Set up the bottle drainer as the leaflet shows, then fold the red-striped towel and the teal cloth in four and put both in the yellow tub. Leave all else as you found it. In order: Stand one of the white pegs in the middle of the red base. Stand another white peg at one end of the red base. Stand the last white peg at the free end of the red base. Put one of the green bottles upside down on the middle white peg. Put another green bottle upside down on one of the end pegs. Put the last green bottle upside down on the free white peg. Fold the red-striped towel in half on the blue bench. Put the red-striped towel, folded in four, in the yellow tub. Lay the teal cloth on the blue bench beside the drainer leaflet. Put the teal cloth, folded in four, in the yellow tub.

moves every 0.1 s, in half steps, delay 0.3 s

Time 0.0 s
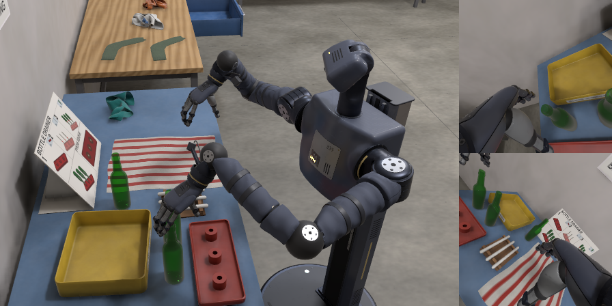C536 R475720605500600500412500453096t515488623i521606624m504606625r487607622l472604602e522725670 L463730486500600500588500547096t515512623i521394624m504394625r487393622l472396602e544710450

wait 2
Ri501500500r500489501l500498501
Ri502500500m501500500r500458494l502476507
Ri502500500m502500500r502437467l506446496
Rm502500500r503449447l507439468
Rr502477457l505461455
Rl501488465
Rr500500496l500500486
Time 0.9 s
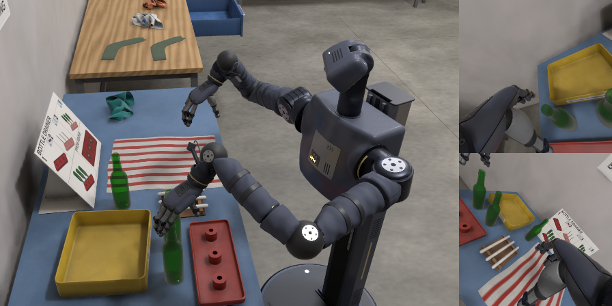C536 R475720605500600500412500453096t515488623i523605624m505606625r488563614l474577609e522725670 L463730486500600500588500547096t515512623i521394624m504394625r487393622l472396602e544710450

Rt500501500i501498501m500499500r500501495l500501493
R499502492499494504500t500509501i500488501m500491500
R497506478495484511500t500511501i500486501m500488500
R493514461495474521500t500515501i500488500m500488500r500500499
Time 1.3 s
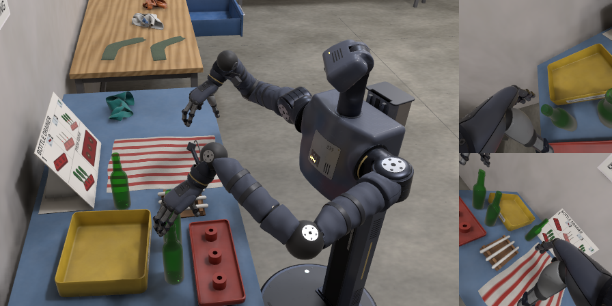C536 R475720605500600500412500453096t515488623i523606624m506606625r490540571l478538564e522725670 L463730486500600500588500547096t515512623i521394624m504394625r487393622l472396602e544710450

R489520445492464529500t500512500i500490499m500488500
R488522437488456532500t500513500i500489500m500488500
R486522435488454534500t500514500i500488500m500488500
R486524433488454536500t500513500i500488500m500488500
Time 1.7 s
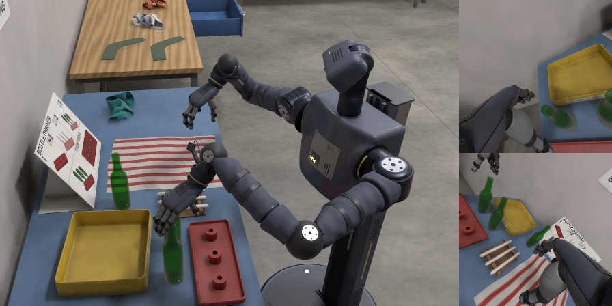C536 R474722600492600497418492443079t515499624i523591626m506595625r490541566l478539559e523729670 L463730486500600500588500547096t515512623i521394624m504394625r487393622l472396602e544710450

R486526433486454536500t500510500i500494500m500488500
R484526433486452536500t500502500i500495500m500495500
R484526433486452536500t500502500i500497500m500495500
R484526435486454536500t500499500i500499500m500499500
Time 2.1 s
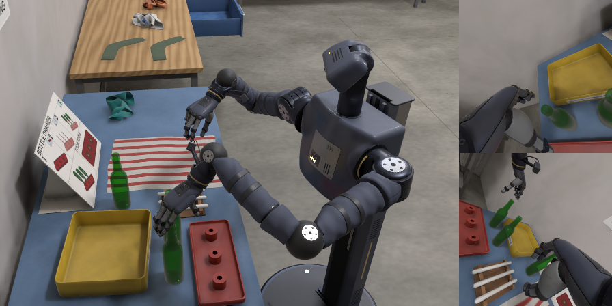C536 R471727585471594482447469421048t515516624i523577625m506580625r490540566l478539559e527739667 L463730486500600500588500547096t515512623i521394624m504394625r487393622l472396602e544710450

R482526438488454534500t500507499i500497500m500495499r500500499l501501499
R482526440490452533500t500503500i500499500m500499500r500499500l501500500
R483526444490450533500t500506499i500497499m500497499r500500499
R483526448492450533500t500499500i501500500m500501500r500500501l500500501
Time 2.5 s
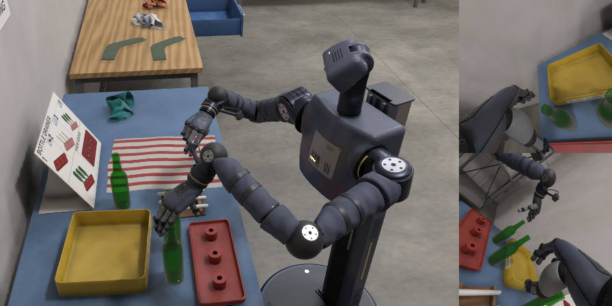C536 R467732570458582461488452413037t515520624i523572625m506572625r490540566l478539559e528747662 L463730486500600500588500547096t515512623i521394624m504394625r487393622l472396602e544710450

R486526451496450533500i500501500
R487526457500450532500
R487524463502450532500
R490524467504450532500r500500499
